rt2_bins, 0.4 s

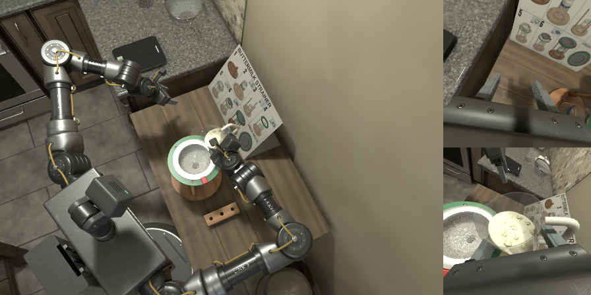R 539 75 327, 32 75 -58, 83 7 55, 84. L 543 384 236, 53 -5 -85, -9 -100 0, 68. Base. Camera 147 -336 1592, 27 27 -92, 75 -66 3

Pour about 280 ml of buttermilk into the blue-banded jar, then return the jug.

0 129 127 112 120 103 128 84 128 128 128 128 128 128 97 128 128 128
